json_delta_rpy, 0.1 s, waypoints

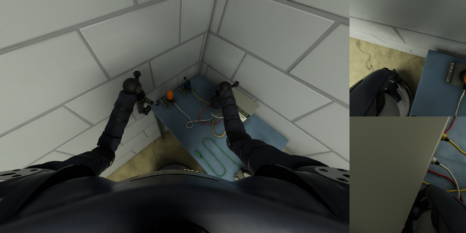R 615 -285 38, 61 24 -76, -63 -43 -65, 1, tips 16 35 105, 19 58 108, 6 45 64, -10 43 57, -22 42 51. L 482 121 167, 10 -67 -73, -1 -74 68, 37, tips 15 -11 113, 15 -83 115, 7 -44 74, -10 -40 66, -21 -39 59. Base. Head 0 62. Camera 114 1 744, 47 0 -88, 0 -100 0

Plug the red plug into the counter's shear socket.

{"right": {"position": {"x": 9.1, "y": -9.0, "z": 3.3}, "rotation": {"roll": 1.6, "pitch": 0.2, "yaw": -2.0}, "grip": 0.00, "thumb": {"thumb_x": 7.4, "thumb_y": 29.3, "thumb_z": -21.1}, "index": {"index_x": 7.3, "index_y": -28.9, "index_z": -25.8}, "middle": {"middle_x": 0.0, "middle_y": 0.0, "middle_z": -0.9}, "ring": {"ring_x": 0.0, "ring_y": 1.0, "ring_z": -0.9}, "little": {"little_x": 0.4, "little_y": -1.0, "little_z": 0.1}}, "left": {"position": {"x": 0.7, "y": -0.3, "z": -0.4}, "rotation": {"roll": 0.5, "pitch": -0.1, "yaw": 0.5}, "thumb": {"thumb_x": -0.8, "thumb_y": 0.0, "thumb_z": 0.4}, "index": {"index_x": 0.1, "index_y": -0.4, "index_z": -0.5}, "middle": {"middle_x": 0.0, "middle_y": 0.0, "middle_z": 0.1}, "ring": {"ring_x": 0.0, "ring_y": -0.2, "ring_z": -0.9}, "little": {"little_x": 0.2, "little_y": 0.1, "little_z": 0.0}}, "head": {"pan": 0.1, "tilt": -0.2}}
